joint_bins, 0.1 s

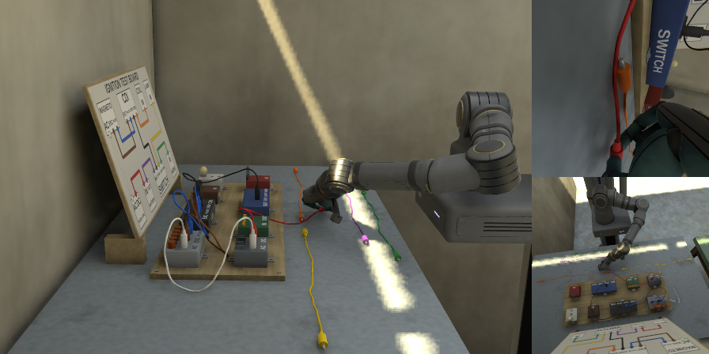R joints -84 101 -73 118 54 42 5, 404 -81 11, -39 -67 -64, 86 -51 0, 3, tips 15 27 90, 15 48 92, 6 37 53. Torso joints 521. Base. Camera 536 1353 470, 1 -97 -26, -100 -1 1

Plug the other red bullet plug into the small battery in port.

128 127 126 129 127 128 127 0 128 128 128 128 128 128 128 128 128 128 128 128 128
